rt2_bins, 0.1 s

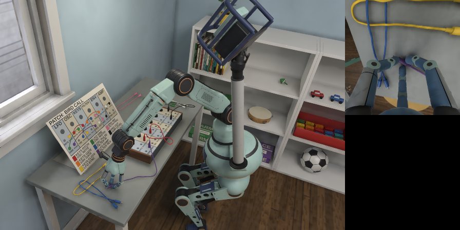R 471 411 760, 22 16 -96, -76 -59 -27, 17, tips 0 -17 146, 14 8 146, -14 8 146. Base. Camera 155 1247 1787, 6 -81 -58, -99 -12 7

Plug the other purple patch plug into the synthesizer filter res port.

0 128 128 127 128 128 128 225 128 128 128 128 128 128 128 128 128 128 128 128
